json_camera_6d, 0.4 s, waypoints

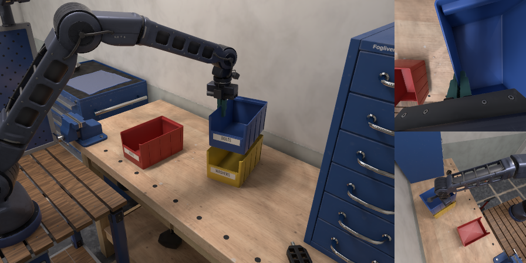R 97 -72 1239, 2 88 47, 88 21 -43, 3. Camera 766, 0 -88 -48
{"arm": {"position": [0.097, -0.072, 1.239], "rotation": [0.473, -0.419, 0.775, 0.881, 0.205, -0.427], "gripper": 0.003}}

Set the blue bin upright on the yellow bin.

{"arm": {"position": [0.097, -0.067, 1.242], "rotation": [0.473, -0.420, 0.775, 0.881, 0.198, -0.430], "gripper": 0.000}}
